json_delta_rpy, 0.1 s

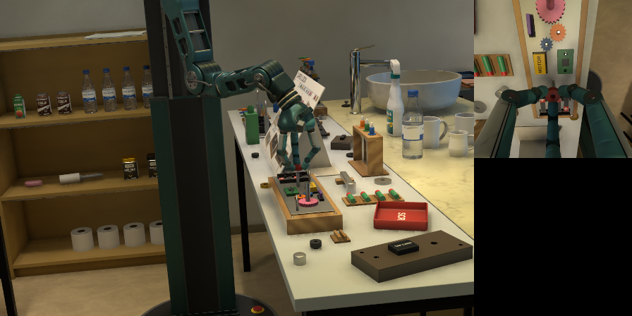R 407 289 926, 0 0 -100, -52 -85 0, 20, tips 0 -18 152, 16 9 152, -16 9 152. Base. Camera 1949 59 1373, -96 5 -26, 7 100 -7

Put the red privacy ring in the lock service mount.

{"arm": {"position": {"x": 0.9, "y": -0.6, "z": -1.2}, "grip": 0.04}}
